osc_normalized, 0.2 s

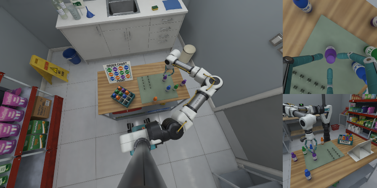R 577 -439 939, 0 0 -100, -100 3 0, 42, tips 0 -27 199, 24 14 200, -23 13 200. Base. Camera 62 -24 1855, 36 -8 -93, -24 -97 0

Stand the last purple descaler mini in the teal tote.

[-0.004, 0.002, -0.082, 0.000, 0.000, 0.000, 0.63, 0.000, 0.026, 0.000, -0.030, -0.011, 0.000, 0.032, -0.024, 0.000, 0.000, 0.000, 0.000]
